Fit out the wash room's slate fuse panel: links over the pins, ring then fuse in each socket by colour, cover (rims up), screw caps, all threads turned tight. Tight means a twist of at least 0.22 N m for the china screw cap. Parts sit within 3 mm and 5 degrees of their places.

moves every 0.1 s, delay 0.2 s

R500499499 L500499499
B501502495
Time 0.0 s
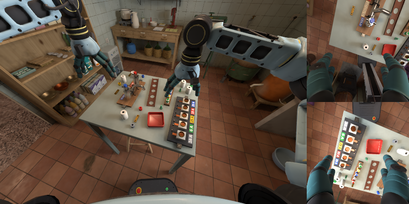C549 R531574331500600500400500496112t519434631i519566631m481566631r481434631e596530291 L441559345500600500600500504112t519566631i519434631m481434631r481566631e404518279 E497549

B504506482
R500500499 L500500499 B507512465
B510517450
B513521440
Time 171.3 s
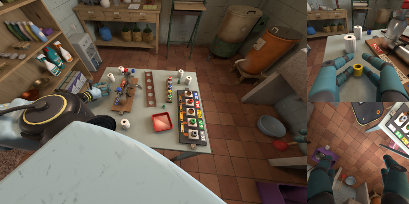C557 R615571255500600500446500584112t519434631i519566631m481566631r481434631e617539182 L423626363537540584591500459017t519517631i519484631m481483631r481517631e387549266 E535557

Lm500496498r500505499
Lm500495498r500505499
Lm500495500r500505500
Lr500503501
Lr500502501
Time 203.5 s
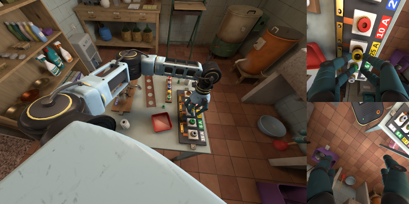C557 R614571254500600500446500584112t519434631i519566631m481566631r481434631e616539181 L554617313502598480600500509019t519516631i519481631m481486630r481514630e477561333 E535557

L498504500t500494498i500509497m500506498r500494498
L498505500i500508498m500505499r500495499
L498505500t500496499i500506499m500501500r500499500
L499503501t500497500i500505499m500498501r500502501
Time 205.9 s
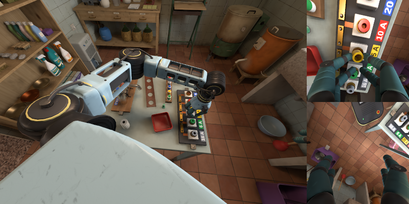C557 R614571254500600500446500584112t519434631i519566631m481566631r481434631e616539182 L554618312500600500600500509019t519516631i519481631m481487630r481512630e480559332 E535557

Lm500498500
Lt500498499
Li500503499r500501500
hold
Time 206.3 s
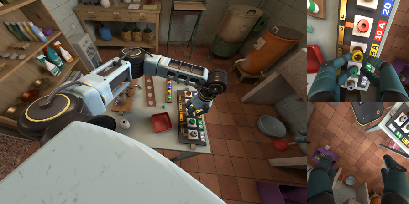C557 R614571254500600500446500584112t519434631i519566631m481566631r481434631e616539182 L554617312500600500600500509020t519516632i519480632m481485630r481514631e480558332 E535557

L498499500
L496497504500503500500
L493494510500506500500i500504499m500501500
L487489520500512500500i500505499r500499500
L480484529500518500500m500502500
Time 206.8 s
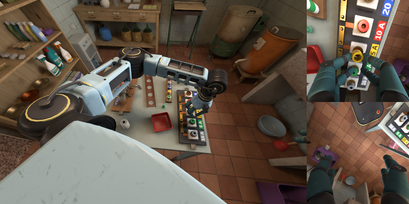C557 R614571254500600500446500584112t519434631i519566631m481566631r481434631e616539182 L554617313500600500600500507020t519516631i519480631m481485630r481515631e479558333 E535557

L474480539500525500500m500501500
L470478546500530500500i500504499
L467480551500533500500i500503499m500499500
L466484553500534500500r500501500
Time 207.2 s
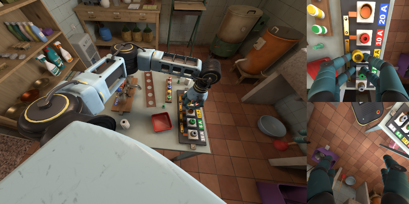C557 R614571254500600500446500584112t519434631i519566631m481566631r481434631e616539182 L547611324500600500599500483019t519517631i519481631m481486630r481514631e470554336 E535557

L465490555500535500500
L465495556500535500500i500503499
L465500556500536501500
L465503555500536501500
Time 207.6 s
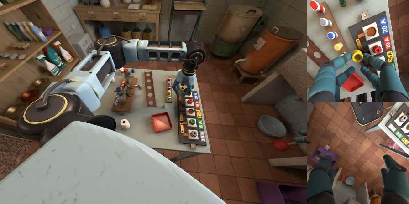C557 R615571254500600500446500584112t519434631i519566631m481566631r481434631e617539181 L536606343500600500583500445020t519517631i519481631m481485630r481514631e458551338 E535557

L465509553500535500500
L466515552501534500500i500504499r500499500
L467522550501533500500m500501500
L469526548501532500500
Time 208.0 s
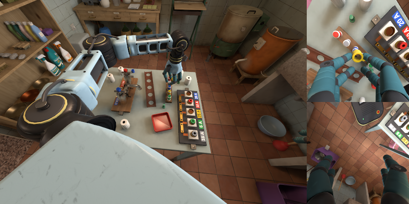C557 R615571254500600500446500584112t519434631i519566631m481566631r481434631e617539181 L524608362500600499553499415020t519517631i519481631m481485630r481515631e451552338 E535557

L474529541501527500500
L479529533501522500500i500503499
L486525521501515500500m500499500r500501500
L492519512501509500500
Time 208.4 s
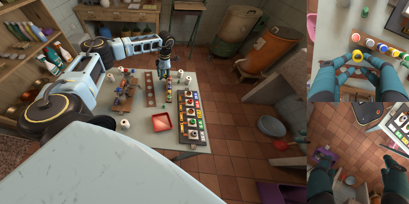C557 R615571254500600500446500584112t519434631i519566631m481566631r481434631e617539181 L513618380500600499516499401020t519517631i519481631m481486630r481514631e450555337 E535557

L497512504
L499508501
L499508499
L500510499i500504499m500501500r500499500
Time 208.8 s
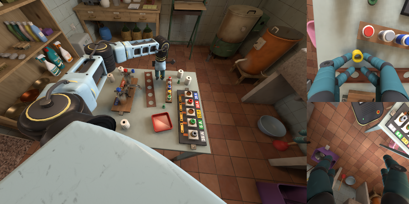C557 R614571254500600500446500584112t519434631i519566631m481566631r481434631e617539181 L511624383500600500509500400020t519517631i519481631m481485630r481515631e451557337 E535557

L500511499i500505499
L499511499
L499509499i500504499
L499507499i500503499
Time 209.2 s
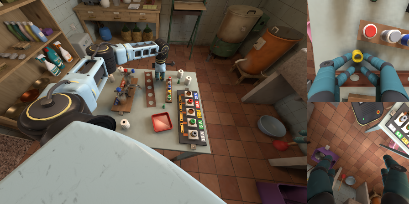C557 R615571254500600500446500584112t519434631i519566631m481566631r481434631e617539181 L511628383500600500509500400019t519517631i519481631m481486630r481514631e452559337 E535557

Lm500499500
Lr500501500
L499500499i500503499
hold
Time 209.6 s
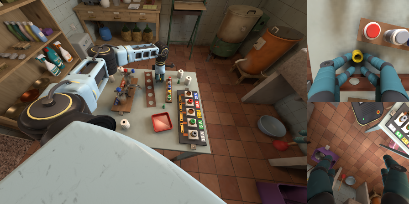C557 R615571254500600500446500584112t519434631i519566631m481566631r481434631e617539181 L511630383500600500509500400019t519517631i519481631m481486630r481514631e452559337 E535557

hold
Li500504499m500501500r500499500
Lt500497499i500505498r500498499
L500500499
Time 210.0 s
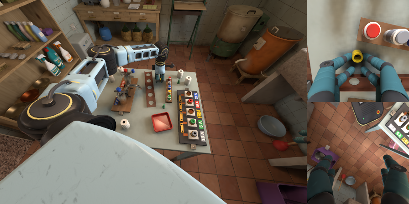C557 R615571254500600500446500584112t519434631i519566631m481566631r481434631e617539181 L511630383500600500509500400019t519516631i519481631m481485630r481515631e452559337 E535557

Lm500501500
hold
Li500507498m500502499r500498499
Lt500497499i500508498m500503499
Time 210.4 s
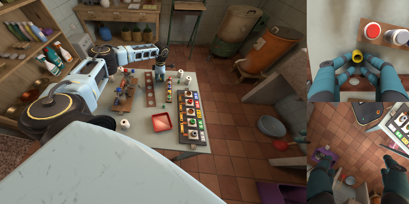C557 R615571254500600500446500584112t519434631i519566631m481566631r481434631e617539181 L511630383500600500509500400019t519516631i519481631m481486630r481513630e452560337 E535557

Lr500498499
Li500506499
Lt500499500i500502499m500499500r500500501
Lt500501500i500499500m500498501r500502501
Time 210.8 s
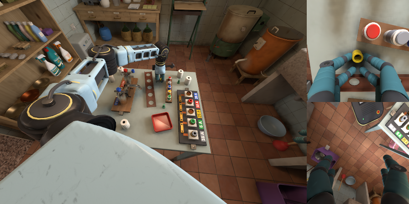C557 R615571254500600500446500584112t519434631i519566631m481566631r481434631e617539181 L511630383500600500509500400018t519516631i519481631m481489629r481511629e452560337 E535557

Lt500503500i500497500m500495501r500504501
Lt500505500i500495500m500494500r500506500
Lt500507500i500494500m500491501r500509501
Lt500505500i500498500m500492501r500508501
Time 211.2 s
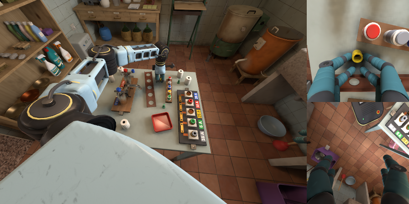C557 R615571254500600500446500584112t519434631i519566631m481566631r481434631e617539181 L511630383500600500509500400024t519519631i519478631m481485630r481514630e452560337 E535557

Lm500494501r500506501
L499499499r500504500
L499495498m500498500r500503500
L499491498
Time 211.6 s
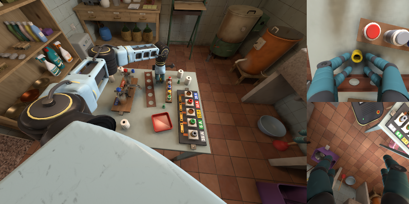C557 R615571254500600500446500584112t519434631i519566631m481566631r481434631e617539181 L511630383500600500509500400032t519524631i519476631m481477631r481522631e452560337 E535557

L500485498
L500482498
L500482498
L499485498
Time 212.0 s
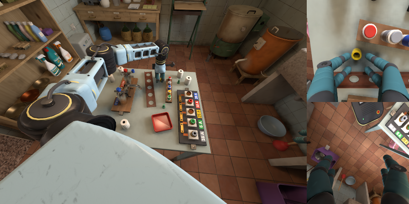C557 R615571254500600500446500584112t519434631i519566631m481566631r481434631e617539181 L511626383500600500509500400032t519524631i519476631m481476631r481524631e451558337 E535557

L499490499
L499495499
L499498499
hold
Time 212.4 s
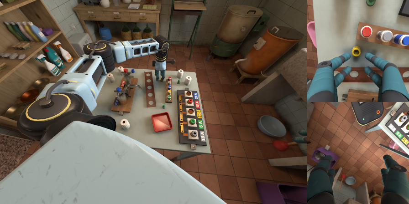C557 R615571254500600500446500584112t519434631i519566631m481566631r481434631e617539181 L511622383500600500509500400032t519524631i519476631m481476631r481524631e450556337 E535557

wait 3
L499503500
L499508501
L498515502
L498519503
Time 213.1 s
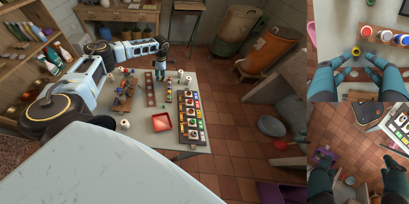C557 R615571254500600500446500584112t519434631i519566631m481566631r481434631e617539181 L511623383500600500509500400032t519524631i519476631m481476631r481524631e451557337 E535557

L499517502
L499512500
L499506499
hold
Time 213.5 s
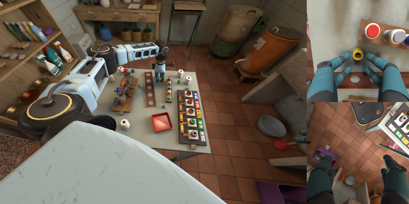C557 R615571254500600500446500584112t519434631i519566631m481566631r481434631e617539181 L511629384500600500509500400032t519524631i519476631m481476631r481524631e452559337 E535557

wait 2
Lt500495500i500506500m500505500r500496500
hold
Lt500495500i500506500m500505500r500496500
Lt500496500i500504500m500504500r500496500
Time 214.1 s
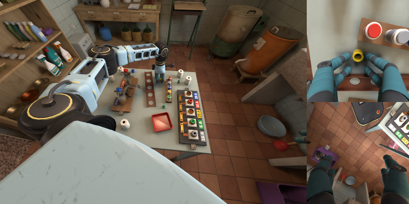C557 R615571254500600500446500584112t519434631i519566631m481566631r481434631e617539181 L511630384500600500509500400027t519521631i519479631m481478631r481522631e452559337 E535557

Lm500503500r500496500
Lt500498499i500505498m500504499r500497499
Lt500495498i500510496m500508497r500493498
hold
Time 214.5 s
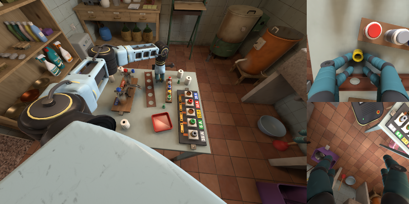C557 R615571254500600500446500584112t519434631i519566631m481566631r481434631e617539181 L511630384500600500509500400020t519518631i519482632m481483631r481518631e452559337 E535557

Lt500494498i500510497m500506498r500494498
hold
hold
hold
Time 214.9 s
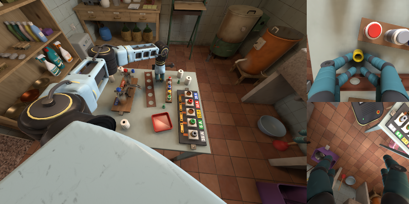C557 R615571254500600500446500584112t519434631i519566631m481566631r481434631e617539181 L511630384500600500509500400018t519517631i519483631m481491628r481511628e452559337 E535557

L499497499
L499494499
L499485499
L500477499
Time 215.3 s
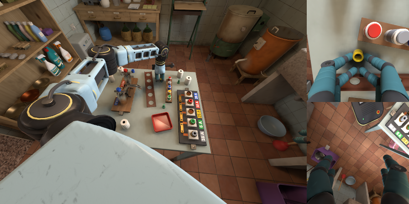C557 R615571254500600500446500584112t519434631i519566631m481566631r481434631e617539181 L511629384500600500509500400018t519517631i519483631m481491628r481510628e452559337 E535557

L500475499
L500478499
L499486499
L499493499
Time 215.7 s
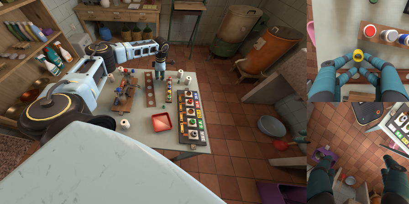C557 R615571254500600500446500584112t519434631i519566631m481566631r481434631e617539181 L511622384500600500509500400018t519517631i519483631m481491628r481510628e451556337 E535557

hold
hold
hold
L502496495
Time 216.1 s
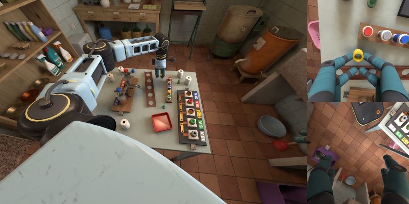C557 R615571254500600500446500584112t519434631i519566631m481566631r481434631e617539181 L511620384500600500509500400018t519517631i519483631m481491628r481510628e450556337 E535557

L505492489
L511485479500500501500e501492501
L517479469500500503500e504490501
L523474459499500504500e510487502
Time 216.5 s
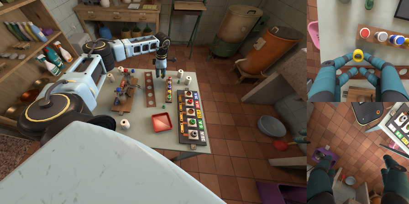C557 R615571254500600500446500584112t519434631i519566631m481566631r481434631e617539181 L513617380499600500509500400018t519517631i519483631m481491628r481510628e450555337 E535557

L527472452499500504500e514489502
L529476447499500505500
L531481444499500505500
L532489443499500505500
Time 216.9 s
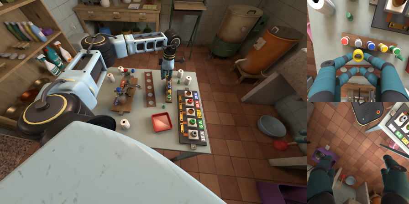C557 R615570254500600500446500584112t519434631i519566631m481566631r481434631e617539181 L522608365494600500509500400018t519517631i519483631m481491628r481510628e453550338 E535557

L533495442499500505500
L533501441499500505500
L533506441499500505500
L532513443499500505500
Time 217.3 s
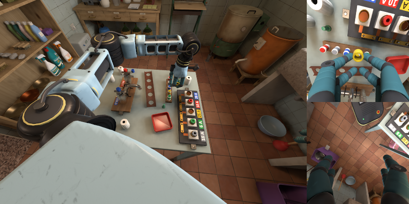C557 R615570254500600500446500584112t519434631i519566631m481566631r481434631e617539182 L533606345488599499509501400018t519517631i519483631m481491628r481510628e464549337 E535557

L530519445499500504500
L527522450499500504500
L523521457499499503500
L517516468499500502500
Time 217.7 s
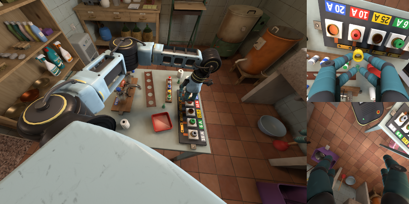C557 R614570254500600500446500584112t519434631i519566631m481566631r481434631e616539182 L546612324481598499509500400018t519517631i519483631m481491628r481510628e478553334 E535557

L511511478500500501500
L505506488
hold
hold
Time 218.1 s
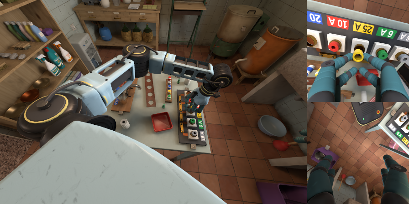C557 R614570254500600500446500584112t519434631i519566631m481566631r481434631e616539182 L550616317479598498509500400018t519517631i519483631m481491628r481510628e486555330 E535557

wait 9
L498499500
hold
hold
hold
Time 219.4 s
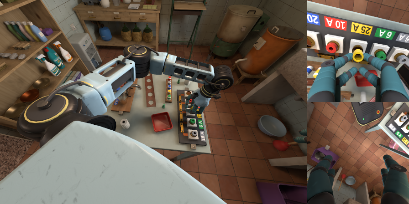C557 R614570254500600500446500584112t519434631i519566631m481566631r481434631e616539182 L550616316479598498509500400018t519517631i519483631m481491628r481510628e486555330 E535557

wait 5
L499502501
L499504501
L499505501
L499505500
L500503500
L501502500
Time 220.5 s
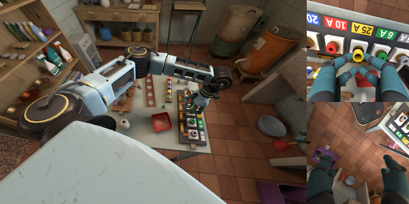C557 R614570254500600500446500584112t519434631i519566631m481566631r481434631e616539182 L550618317479598498509500400018t519517631i519483631m481491628r481510628e486556330 E535557

L500502500
L499504500500500499500
L497505500500500494500
L494506500501500488500
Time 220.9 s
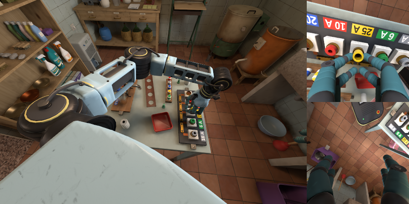C557 R614570254500600500446500584112t519434631i519566631m481566631r481434631e617539182 L550619317480598498509500400018t519517631i519484631m481491628r481510628e486557330 E535557

L493506500501500484500
L494505499501500484500
L496503499500500489500
hold
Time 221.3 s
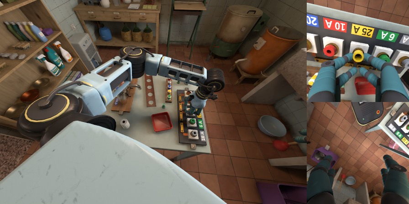C557 R614570255500600500446500584112t519434631i519566631m481566631r481434631e617539182 L549621317493600500509500400018t518518631i519484631m481491628r481510628e477558334 E535557

hold
hold
hold
Lt500496499i500507498
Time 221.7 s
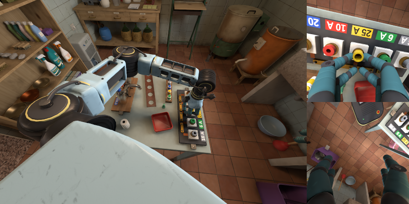C557 R615570254500600500446500584112t519434631i519566631m481566631r481434631e617539182 L549621317500600499509499400017t519517630i519484631m481491628r481510628e475558334 E535557

Lt500499500i500502499
Lt500501500i500499500m500499500r500501500
Lt500503500i500497500m500497500r500503500
Lt500505500i500495500m500494501r500506501
Lt500507500i500493500m500489502r500509502
Li500494500m500489502r500509502
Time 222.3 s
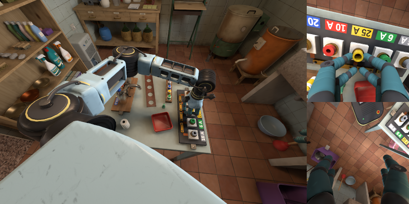C557 R615570254500600500446500584112t519434631i519566631m481566631r481434631e617539182 L549621317500600499509499400022t519520631i519481631m481490628r481512628e475558334 E535557

Lt500501500i500497500m500491502r500508502
L499498500
L499493500i500501500m500497501
L498487502500498500500
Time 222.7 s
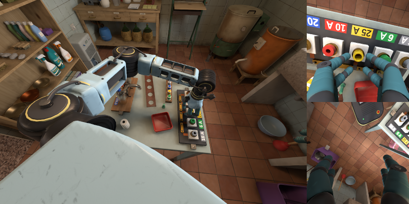C557 R614570254500600500446500584112t519434631i519566631m481566631r481434631e616539182 L549622317500600499509499400033t519525631i519475631m481479630r481522630e475558334 E535557

L494478507500493500500r500501500
L490471515500487500500m500499500
L482469528501478500500
L476472539500469500500
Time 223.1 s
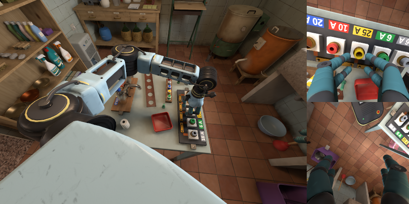C557 R614570254500600500446500584112t519434631i519566631m481566631r481434631e616539182 L547615319500600499516499401031t519524631i519476631m481477631r481523631e472556335 E535557

L469480549500461500500
L465488554500457500500
L461494557500454501500
L459497557500454501500
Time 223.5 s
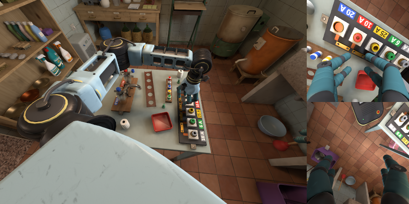C557 R614570254500600500446500584112t519434631i519566631m481566631r481434631e617539182 L540608332501600499550499413031t519524631i519476631m481476631r481524631e461552338 E535557

L457499556501454501500
L456500555501454500500
L454502553501455500500
L453505551501455500500e475498497
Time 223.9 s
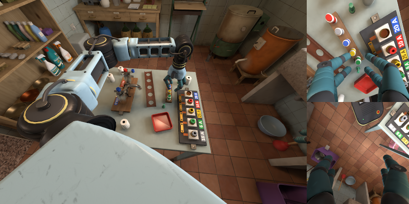C557 R615570254500600500446500584112t519434631i519566631m481566631r481434631e617539181 L526607352500600499589499454031t519524631i519476631m481476631r481524631e449552338 E535557

L451508548501456501500e477499496
L449511546501457501500e477498495
L447513544500457501500e480502495
L446514543501457500500e483503496
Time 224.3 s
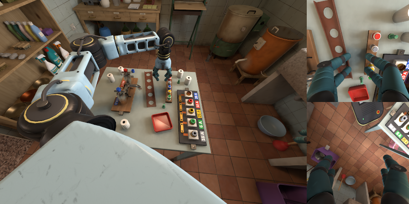C557 R615571254500600500446500584112t519434631i519566631m481566631r481434631e617539181 L509609371501600500600500507031t519524631i519476631m481476631r481524631e440552336 E535557

L446515543501457500500
L447515543501458500500
L447515542500458501500
L448514542501458501500
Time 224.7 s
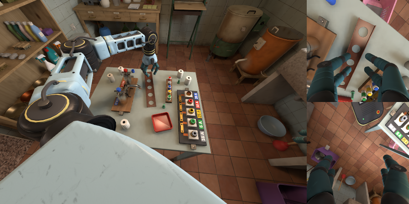C557 R615571254500600500446500584112t519434631i519566631m481566631r481434631e617539181 L488615388501600500578500562031t519524631i519476631m481476631r481524631e434553334 E535557

L452513538501461501500
L458512533501466501500
L469508525501475501500
L479505517501483501500
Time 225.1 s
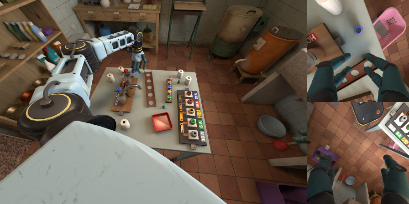C557 R615571254500600500446500584112t519434631i519566631m481566631r481434631e617539181 L473620401501600499545500589031t519524631i519476631m481476631r481524631e436555335 E535557

L490502508
L496501502501496500500
L499500500501499500500
hold
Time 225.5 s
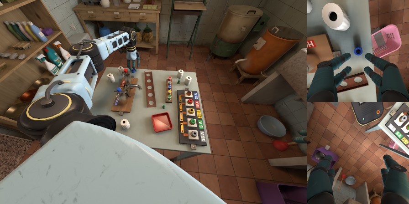C557 R615571254500600500446500584112t519434631i519566631m481566631r481434631e617539181 L466622407500600500526500597031t519524631i519476631m481476631r481524631e440556336 E535557

hold
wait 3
L500499498
L501499498
hold
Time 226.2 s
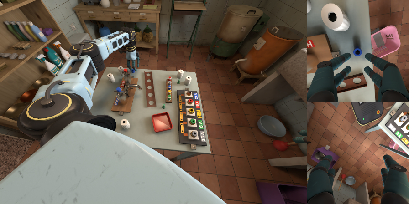C557 R615571254500600500446500584112t519434631i519566631m481566631r481434631e617539181 L466622407500600500526500597031t519524631i519476631m481476631r481524631e440556336 E535557

L500499498
hold
hold
hold
